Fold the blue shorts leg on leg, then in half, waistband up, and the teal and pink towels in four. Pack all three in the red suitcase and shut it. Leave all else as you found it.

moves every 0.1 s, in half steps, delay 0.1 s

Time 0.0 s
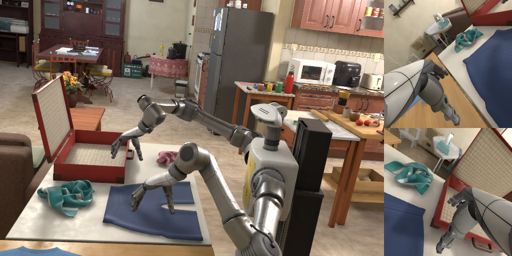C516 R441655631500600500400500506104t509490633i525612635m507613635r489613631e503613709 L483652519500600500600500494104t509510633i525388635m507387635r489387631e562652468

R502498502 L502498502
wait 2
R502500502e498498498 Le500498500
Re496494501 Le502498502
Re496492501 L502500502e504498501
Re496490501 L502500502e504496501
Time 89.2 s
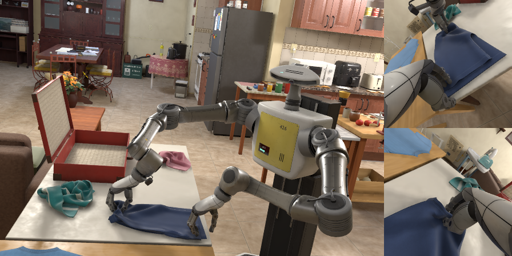C516 R447685565501600500401501489005t518545631i525566634m506566634r489565632e482608652 L528683544512599502599488511038t514477634i525423635m507422635r489421632e620627493

R507506503t500509497
Rt500509497 Li499500501
Rt500509497
Rt500509497i499491498
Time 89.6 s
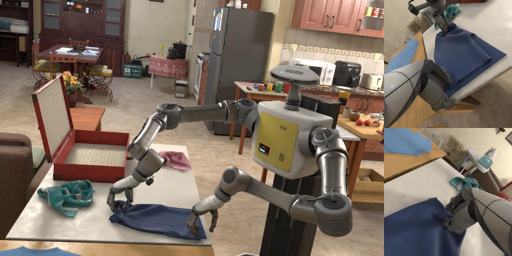C516 R448685565501600500401501489004t518545631i525566634m506566634r489563632e482608652 L528683544512599502599488511038t514477634i525422635m507422635r489421632e620627493

Rt500509497
Rt500509496m500496499 Li500499500
Rt500510496r500498500 Lm499500501
Rt500510496
Rt500510497m500496499
Rt500510496i499490497 Lm500499500
Rt500510496
R505504503t500511496m500495499
R505494503500498500500t500511496i498490497 Lm501499500
R507480503500498502500t500511496
R509464502499500506500t500511496r500498499
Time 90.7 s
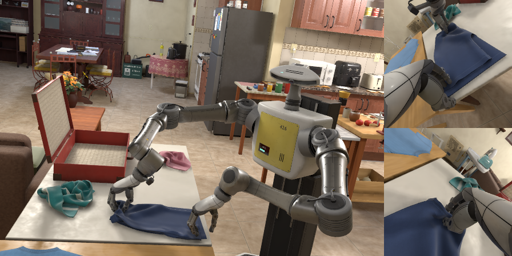C516 R448684565501600500401501489003t518545632i525564635m506564635r489562632e482608652 L528683544512599502599488511038t514477634i525422635m506422635r489421632e620627493

R515450501499500506500t500512496i499490497 Li500499500
R519448502499500506500t500512496
R521448504500500508500t501512496m500495498e497480505
R525452503500500508500t501513495i499489496r500498500
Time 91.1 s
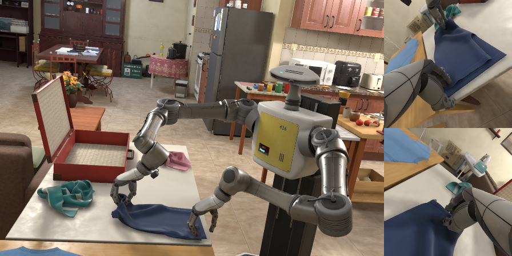C516 R451675565497600499401497489003t518545632i525564635m506564635r489561631e481602654 L528683544512599502599488511039t514477634i525422635m507422635r489421632e620627493

R529454502500500508500t501513495m500494498
R533454501500498508500t501513495
R539460502500496508500t501513495
R544464503500496508500t501513495
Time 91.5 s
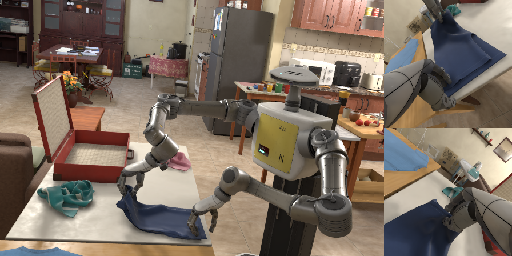C516 R456666566490599498401490488002t518545632i525563635m507563635r489559631e481597655 L528683544512599502599488511039t514477634i525422635m507422635r489421632e620627493

R546468503500496508500t501513495
R547472503500496508500t501513495 Li500499501m499500501
R549478502500498508500t501513495
R552480504500498510500t501513495
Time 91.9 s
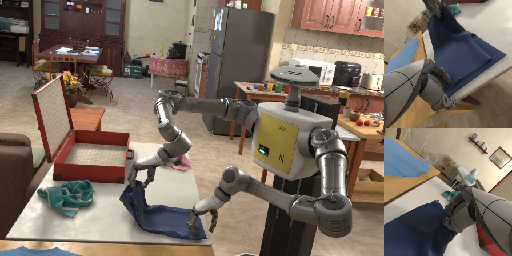C516 R464659566484599497402484485002t518545632i525563635m507563635r489559631e481592655 L528683544512599502599488511039t514477634i525422635m507422635r489421632e620627493

R552482504500496508500t501513495
R547486503499496506500t501513495
R539490502499498506500t501513495 Li500499500
R529494502t501513495 Lm501499500
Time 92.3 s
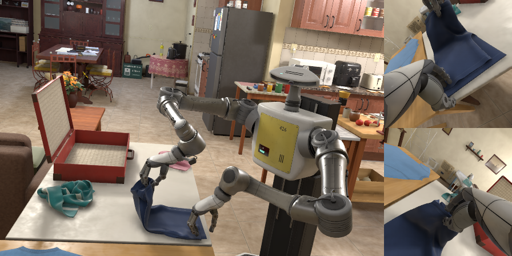C516 R476655566477597495404477483002t518545632i525563635m507563635r489559631e482589652 L528683544512599502599488511039t514477634i525422636m506422636r489421632e620627493

R521496502500500502500t501513495 Li500498499
R513498502500500502500t501513495 Lm501499499
Rt501513495
Rt501513495 Li500499500
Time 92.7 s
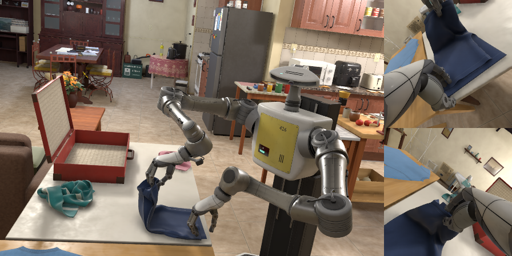C516 R480654566475597495405474483002t518545632i525563635m507563635r489559631e483589650 L528683544512599502599488511039t514477634i525422635m507422636r489421632e620627493

Rt501513495
Rt501513495 Lm499500501
Rt501513495
Rt501513495 L500496502i500500501
R507498503t501513495 L501482496498500502500
R513498503500500502500t501513495 L502466487499504504500
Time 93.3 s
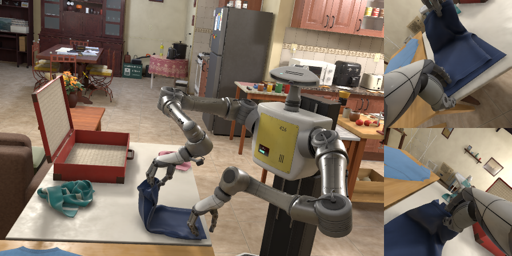C516 R480654566475597495405474483002t518545632i525563635m507563635r489559631e483589650 L528683544512599502599488511039t514477634i525421635m506422635r489421632e620627493

R523498503499500504500t501513495 L503448477499510506500i500501500
R529500502499500504500t501513495 L501436465499514506500r500499500
R533502503499498504500t501513495 L495436454499520506500
R531504504499498506500t501513495e508492480 L489446447501528506500t500501500i500499500
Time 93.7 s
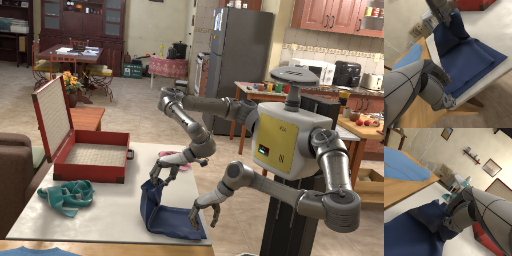C516 R484655566472596495406472483002t518545632i525563635m507563635r489559631e484589648 L528673539508600500600492504039t514477634i525422636m506421636r489421632e624620490

R529504502499498506500t501513495e511484475 L485454446502534508500m500499500
R529504502499498506500t501513495e511486475 L482458444502534508500
R529504504499498504500t501513495e511490475 L481462445501534506500t500501500r500499500
R527508505499498504500t501513495e513486475 L479468445501536504500
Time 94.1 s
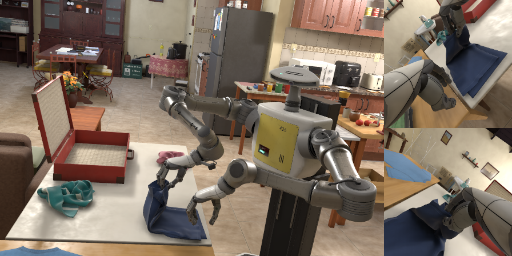C516 R490656566468595493407468482002t518545632i525563635m507563635r489559631e486586643 L525663527503600500598497481040t514477634i525421636m506421636r489420632e630609488

R529508504499498506500t501513495e518480468 L475472448501536504500t500502500i500499500m500499500r500498500
R535510503499498506500t501513495e523480461 L475472448500536502500t500501500r500500499
R540512504500498508500t501513495e527480454 L471470449498536502500t500503500i500497500m500497500r500498500
R542518506500496508500t501513495e532484448 L467474450498536500500t500501500i500499500m500500499r500499500
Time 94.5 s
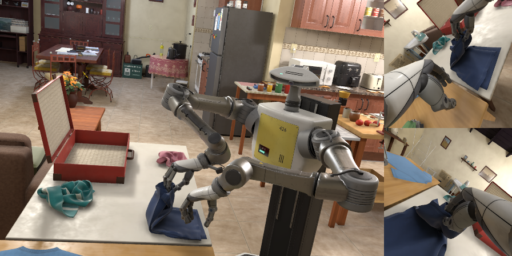C516 R497658567464593492409463480002t518545632i525563635m507563635r489559631e490582636 L520657515500600501590500456043t514479634i525420636m506420636r489419631e628603488

R546526505498496509500t501513495e539484441 L462476453500536500500t499503500i500497500m500497500r500496500
R550534504498496509500t501513495e549486431 L458478455500536500500t500501500i500500499m500499500r500499500
R554542505498498511500t501513495e563496418 L461484457498534500500t499503500i500497500m500496500r500497500
R556548505498498513500t501513495e568508415 L468490464498530498500
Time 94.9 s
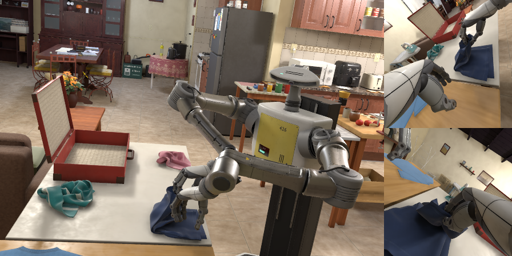C516 R506664567458590489412457478002t518545632i525563635m507563635r489559631e498578623 L511652504500600501574501433047t513481634i525418636m506417636r489416631e616602490

R548548504498498513500t501513495e566520423 L478492474498522498500
R538544505498500511500t501513495e548534443 L487496486498516500500
R526534505497502507500t501513495 L493498495498510500500
R517524505499500504500t501513495 L496498499
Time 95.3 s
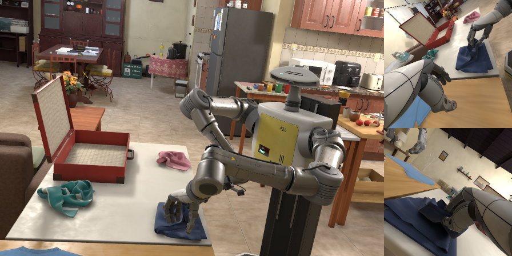C516 R516674567450586487417449478001t518546632i526563635m507563635r489559631e512582607 L506651497500600501561501421052t513483634i525415636m506415635r488415631e604603494

R509514502t501513495
Rt501513495 L500498502498500500500
Rt501513495
Rt501513495
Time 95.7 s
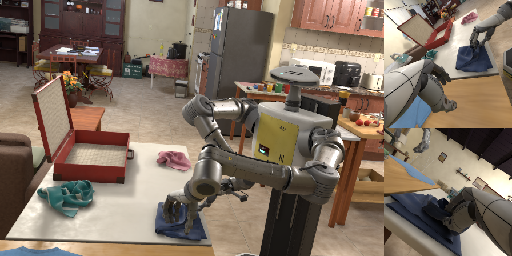C516 R518678568449585487418447479001t518546632i526563635m507563635r489559631e514586604 L505651497500600501560501420052t513483634i525415636m506415635r488415631e602603495

R501498504498500500500t501513495
Rt501513495
Rt501513495
Rt501513495
Rt501512495r500499500
R500498502502500498500t500510496i498491497
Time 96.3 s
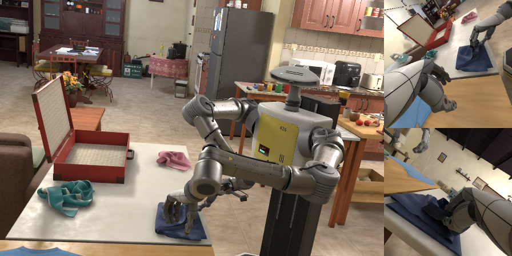C516 R518678568449585486418447479001t518546632i526563635m507563635r489559631e514586604 L505651497500600500560500420052t513483634i525415636m506415635r488415631e602603495

Rt500507498i498493498m500496499
R500498502500500498500t500506498
R502500502500500498500t500503499i499495499m500498499r499501500
R503500504500500498500t499497500i500499499m500500499r499504500
